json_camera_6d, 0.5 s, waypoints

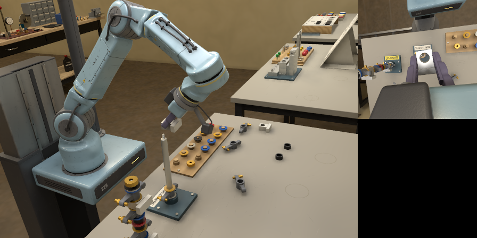R -32 10 886, -52 62 59, 41 -43 81, 28. Base. Camera 666, -9 -90 -43
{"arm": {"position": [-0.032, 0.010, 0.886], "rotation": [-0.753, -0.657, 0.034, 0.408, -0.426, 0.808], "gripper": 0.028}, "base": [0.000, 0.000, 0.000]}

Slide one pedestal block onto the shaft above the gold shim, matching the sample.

{"arm": {"position": [-0.048, 0.023, 0.881], "rotation": [-0.720, -0.688, 0.093, 0.494, -0.415, 0.764], "gripper": 0.019}, "base": [0.000, 0.000, 0.000]}
